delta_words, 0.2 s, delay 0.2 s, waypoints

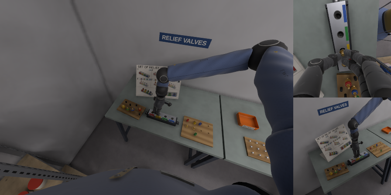R 94 750 478, 0 100 0, -53 0 -85, 1, tips 0 -12 177, 15 13 179, -15 9 177. Base. Camera 834, 0 77 64, 100 0 0

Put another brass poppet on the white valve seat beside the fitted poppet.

R right 1 down 3 near 2 close 1t500503499i500495498m500500500 B500500500
